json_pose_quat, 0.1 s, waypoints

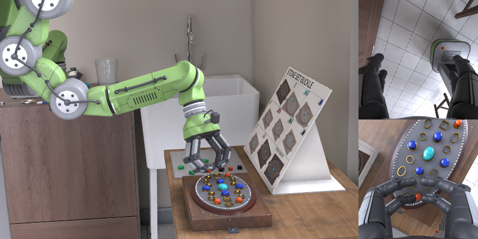R 390 -457 63, 4 -42 -91, -100 -9 0, 6, tips 18 -11 131, 18 11 130, -18 12 131, -18 -12 131. L 277 426 87, 0 0 -100, 0 -100 0, 126, tips 18 74 147, 18 -74 147, -18 -74 147, -18 74 147. Base. Camera -367 -1688 541, 46 86 -23, 87 -48 -4
{"right": {"position": [0.390, -0.457, 0.063], "rotation": [0.147, 0.719, -0.660, 0.161], "gripper": 0.006, "thumb": [0.018, -0.011, 0.131], "index": [0.018, 0.011, 0.130], "middle": [-0.018, 0.012, 0.131], "ring": [-0.018, -0.012, 0.131]}, "left": {"position": [0.277, 0.426, 0.087], "rotation": [0.000, -1.000, 0.000, 0.001], "gripper": 0.126, "thumb": [0.018, 0.074, 0.147], "index": [0.018, -0.074, 0.147], "middle": [-0.018, -0.074, 0.147], "ring": [-0.018, 0.074, 0.147]}, "base": [0.000, 0.000, 0.000]}

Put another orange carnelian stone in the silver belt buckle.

{"right": {"position": [0.389, -0.456, 0.061], "rotation": [0.147, 0.721, -0.658, 0.162], "gripper": 0.007, "thumb": [0.018, -0.012, 0.130], "middle": [-0.018, 0.006, 0.128], "ring": [-0.018, -0.006, 0.128]}, "left": {"position": [0.277, 0.427, 0.086]}}
